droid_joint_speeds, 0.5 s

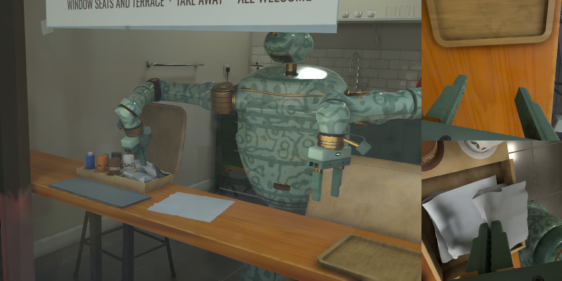R joints 92 101 -86 118 142 -125 -18, 294 -480 83, -38 7 -92, -91 17 39, 2. L joints 121 41 -104 100 131 -100 -34, 553 203 141, 1 -1 -100, 86 -51 1, 60. Torso joints 179. Base. Camera 1668 348 474, -91 -38 -19, -39 92 4

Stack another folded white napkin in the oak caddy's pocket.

[-0.09, -0.27, -0.03, -0.33, 0.07, -0.07, -0.02, 0.95, 0.00, 0.00, 0.00, 0.00, 0.00, 0.00, 0.00, 0.45, 0.000, 0.000, 0.000, 0.000]
